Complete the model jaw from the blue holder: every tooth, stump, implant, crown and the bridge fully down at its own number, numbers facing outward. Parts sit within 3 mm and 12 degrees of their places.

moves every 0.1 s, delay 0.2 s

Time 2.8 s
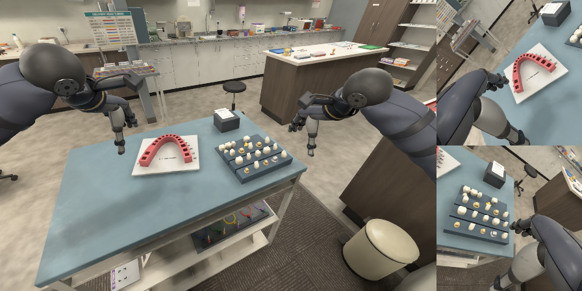C539 R563579356500600500488500599096t515488623i521606624m504606625r487607622l472604602e622569288 L440568345500600500512500401096t515512623i521394624m504394625r487393622l472396602e382554280 E493539

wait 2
B500500498
B500500497
B500500495
B500500493
B500500491
B500500490
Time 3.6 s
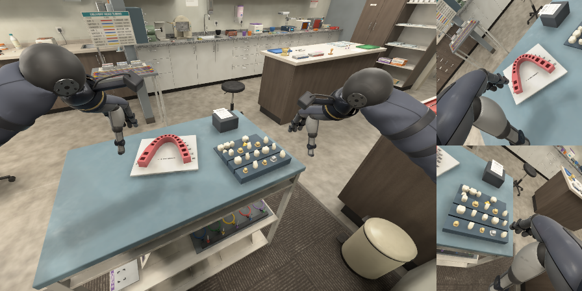C539 R563579356500600500488500599096t515488623i521606624m504606625r487607622l472604602e622569288 L440568345500600500512500401096t515512623i521394624m504394625r487393622l472396602e382554280 E493539

B500500489
B500500488
B500500487
B500500486
B500500485
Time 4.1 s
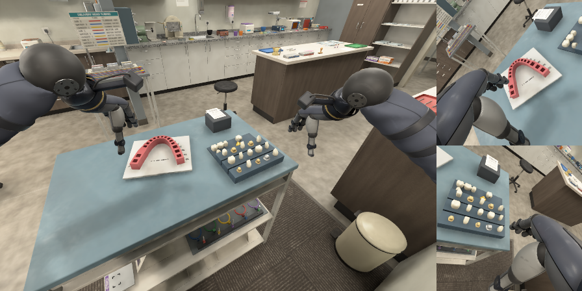C539 R563579356500600500488500599096t515488623i521606624m504606625r487607622l472604602e621569288 L440568345500600500512500401096t515512623i521394624m504394625r487393622l472396602e381554280 E493539

B500500485
B500500484
B500500483
B500500483
B500500483
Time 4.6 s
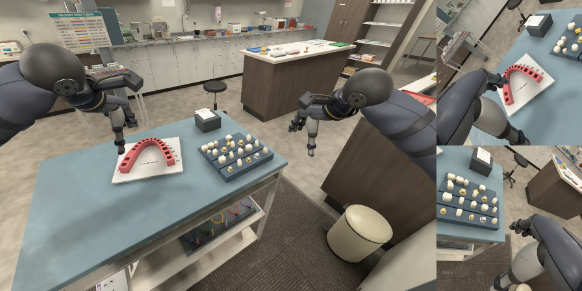C539 R563579356500600500488500599096t515488623i521606624m504606625r487607622l472604602e621569289 L440568345500600500512500401096t515512623i521394624m504394625r487393622l472396602e381554279 E493539

B500500483
B500500483
B500500483
B500500484
B500500485
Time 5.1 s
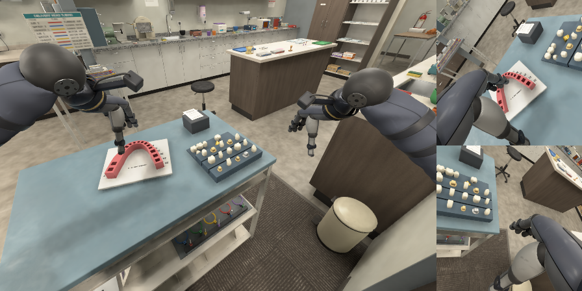C539 R563579356500600500488500599096t515488623i521606624m504606625r487607622l472604602e621569289 L440568345500600500512500401096t515512623i521394624m504394625r487393622l472396602e381554279 E493539

B500500485
B500500486
B500500487
B500500488
B500500489
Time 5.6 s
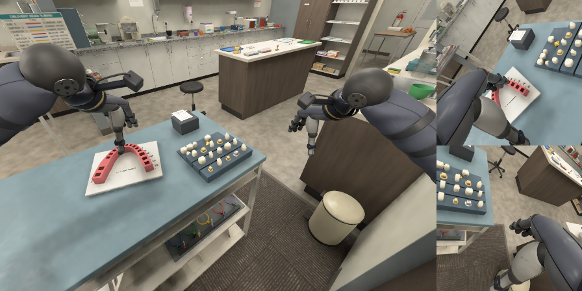C539 R563579356500600500488500599096t515488623i521606624m504606625r487607622l472604602e621569288 L440568345500600500512500401096t515512623i521394624m504394625r487393622l472396602e381554280 E493539

B500500490
B500500492
B500500494
B500500495
B500500496
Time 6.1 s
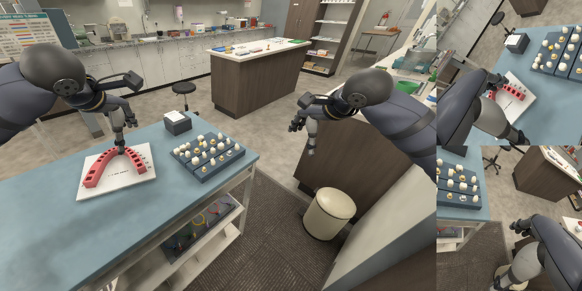C539 R563579356500600500488500599096t515488623i521606624m504606625r487607622l472604602e622569288 L440568345500600500512500401096t515512623i521394624m504394625r487393622l472396602e382554280 E493539

hold
hold
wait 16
E505501
E522503
E549507
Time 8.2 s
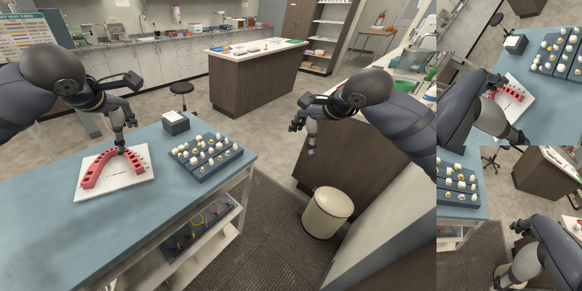C539 R563579356500600500488500599096t515488623i521606624m504606625r487607622l472604602e622569288 L441568345500600500512500401096t515512623i521394624m504394625r487393622l472396602e382554280 E493539

E580512
E609516
E633520
E649522
E656523
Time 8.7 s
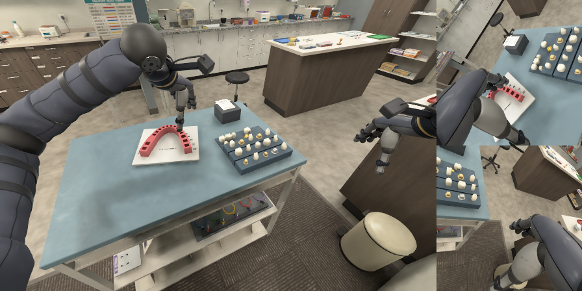C542 R605578325500600500525500597096t515488623i521606624m504606625r487607622l472604602e635568240 L487567359500600500475500403096t515512623i521394624m504394625r487393622l472396602e409553321 E515542

E655523
E644522
E626519
E600515
E569510
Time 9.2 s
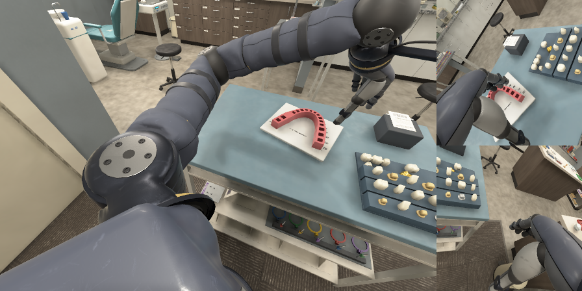C549 R642576218500600500588500547096t515488623i521606624m504606625r487607622l472604602e600565138 L588564328500600500412500453096t515512623i521394624m504394625r487393622l472396602e507550360 E562549

hold
hold
hold
hold
hold
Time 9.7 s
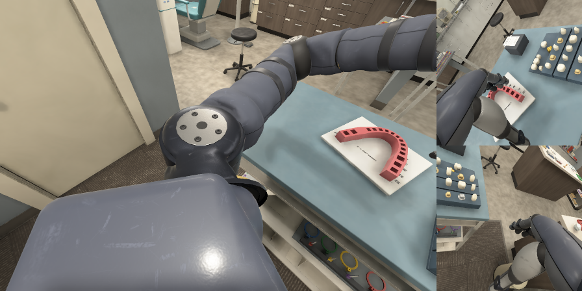C552 R632575177500600500598500518096t515488623i521606624m504606625r487607622l472604602e567565114 L614563298500600500402500482096t515512623i521394624m504394625r487393622l472396602e546549353 E580552

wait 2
B500500501
B500500507
B500500517
B500500528
R500499502 L499500502 B500500538
B500500546
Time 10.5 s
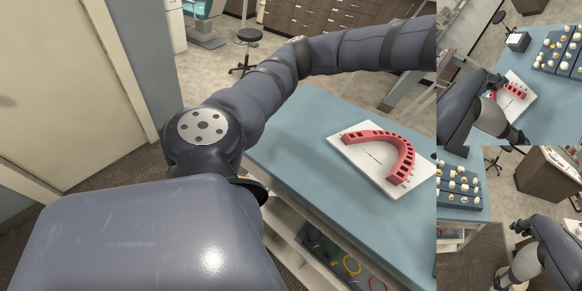C552 R632575177500600500598500518096t515488623i521606624m504606625r487607622l472604602e566565113 L614563298500600500402500482096t515512623i521394624m504394625r487393622l472396602e547549353 E580552

R500500502 L499500502 B500500553
B500500560
B500500566
B500500571
B500500575
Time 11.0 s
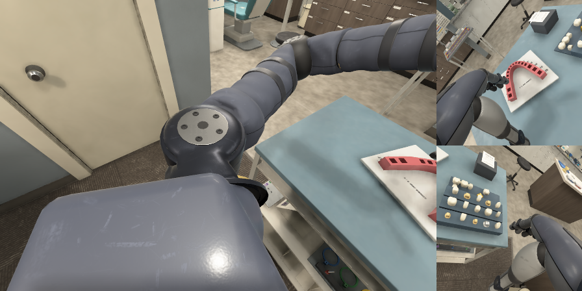C552 R632575177500600500598500518096t515488623i521606624m504606625r487607622l472604602e564565112 L613563298500600500402500482096t515512623i521394624m504394625r487393622l472396602e549549352 E580552

R500499501 L499500501 B500500577
B500500578
B500500578
R499500500 B500500577
B500500574
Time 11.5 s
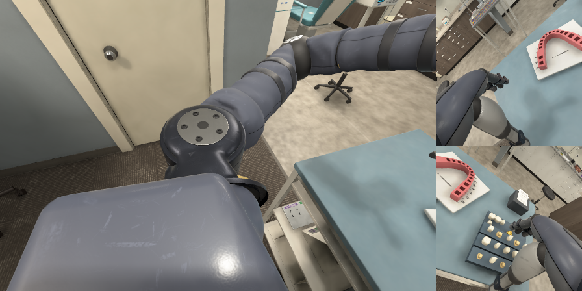C552 R632575177500600500598500518096t515488623i521606624m504606625r487607622l472604602e564565112 L613563298500600500402500482096t515512623i521394624m504394625r487393622l472396602e549549351 E580552

B500500569
B500500564
B500500558
B500500550
R499500499 L500499499 B500500542
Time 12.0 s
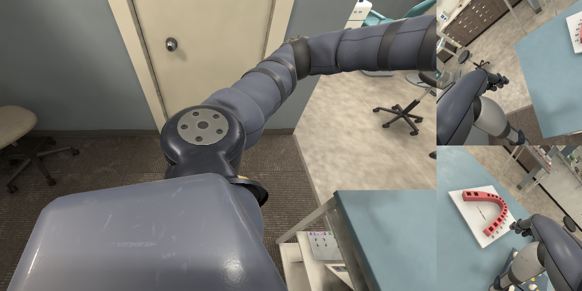C552 R632575177500600500598500518096t515488623i521606624m504606625r487607622l472604602e565565112 L613563298500600500402500482096t515512623i521394624m504394625r487393622l472396602e548549352 E580552

B500500533
R500500498 B500500524
L501500498 B500500514
R500500498 B502500504
B511500498
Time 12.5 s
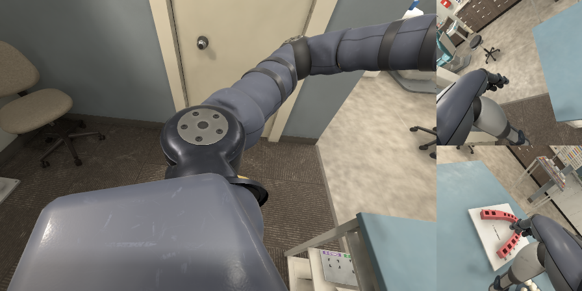C552 R632575177500600500598500518096t515488623i521606624m504606625r487607622l472604602e567565113 L613563298500600500402500482096t515512623i521394624m504394625r487393622l472396602e546549352 E580552

B525500494
B540500491
B550500489
B554499489
R501501500 B552499489
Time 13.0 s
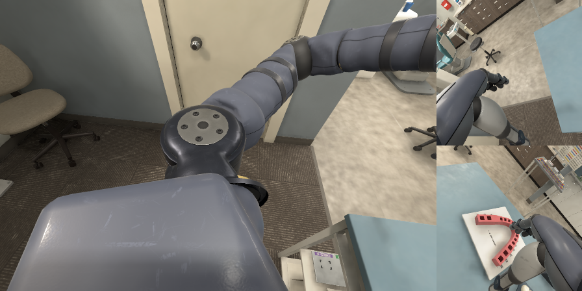C552 R632574176500600500598500518096t515488623i521606624m504606625r487607622l472604602e566565113 L614563298501600500402501482096t515512623i521394624m504394625r487393622l472396602e544549353 E580552

B546500491
B535500494
B520500495
hold
hold
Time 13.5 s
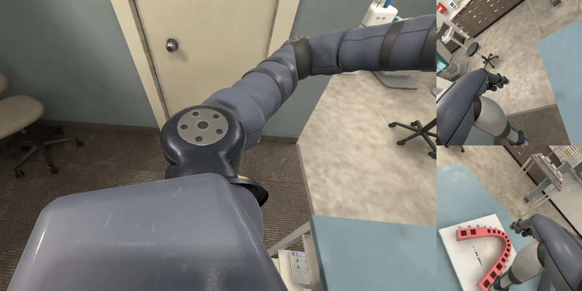C552 R631575176500600500598500518096t515488623i521606624m504606625r487607622l472604602e565565113 L613564298500600500402500482096t515512623i521394624m504394625r487393622l472396602e543549353 E580552

hold
hold
hold
hold
E491500
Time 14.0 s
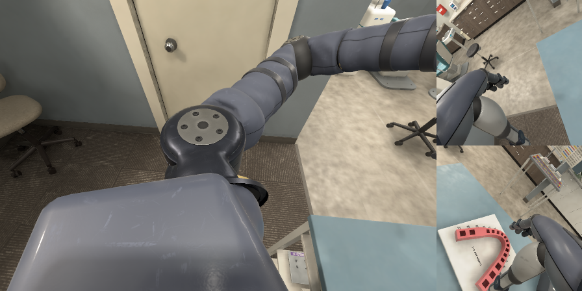C552 R632575176500600500598500518096t515488623i521606624m504606625r487607622l472604602e567565114 L614563298500600500402500482096t515512623i521394624m504394625r487393622l472396602e546549353 E580552

E473500
E448500
E422500
E397500
E375500
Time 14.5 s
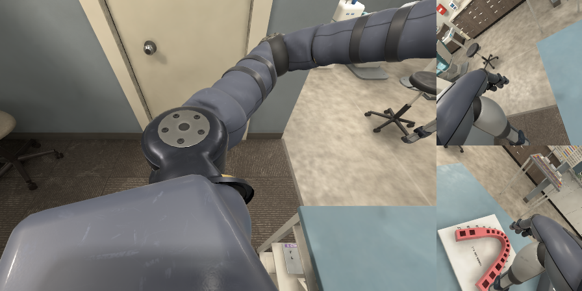C552 R638575195500600500595500531096t515488623i521606624m504606625r487607622l472604602e583565124 L603563313500600500405500469096t515512623i521394624m504394625r487393622l472396602e529549358 E572552

E356500
E342500
E332500
E327500
E327500
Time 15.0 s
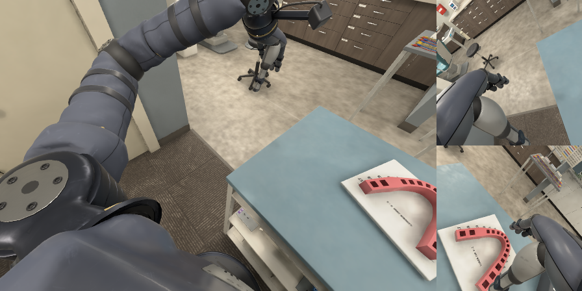C552 R626575298500600500549500587096t515488623i521606624m504606625r487607622l472604602e634565208 L521563361500600500451500413096t515512623i521394624m504394625r487393622l472396602e435549343 E529552

E333500
E343500
E358500
E377500
E399500
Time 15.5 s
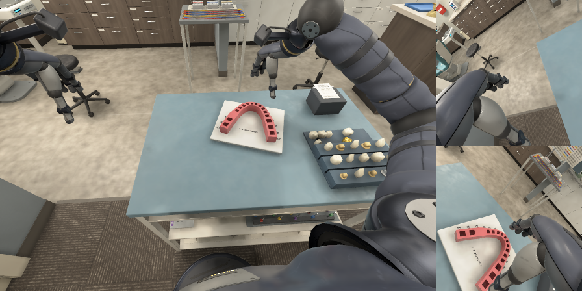C552 R523575371500600500459500591096t515488623i521606624m504606625r487607622l472604602e599565323 L409563325500600500540500409096t515512623i521394624m504394625r487393622l472396602e372549246 E476552

E425500
E453500
hold
hold
hold
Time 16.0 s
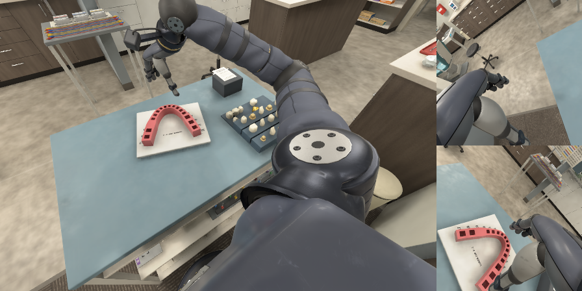C552 R457575366500600500423500563096t515488623i521606624m504606625r487607622l472604602e547565358 L376563273500600500577500437096t515512623i521394624m504394625r487393622l472396602e379549186 E449552

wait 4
Rm500498500
Ri498500500m500481499r500489501l500498501
Ri496500500m500456485r500458494l502476507
Ri495500500m502444462r502436467l506446496
Rm502458456r503448447l507438468
